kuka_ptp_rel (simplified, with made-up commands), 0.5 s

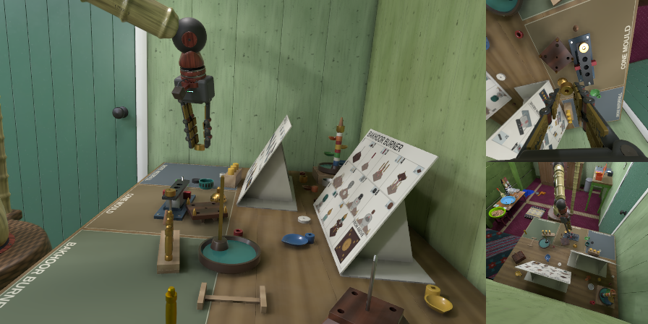R joints -19 -4 22 93 19 60 -65, 519 249 219, 7 32 -94, -96 26 2, 28. Torso joints 41. Base. Camera 658 -678 374, -2 97 -22, 100 3 6

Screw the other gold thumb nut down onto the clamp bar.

PTP_REL {A1 -9.03, A2 -0.48, A3 4.88, A4 4.21, A5 5.66, A6 -8.92, A7 -8.49}
GRIP(16.3)
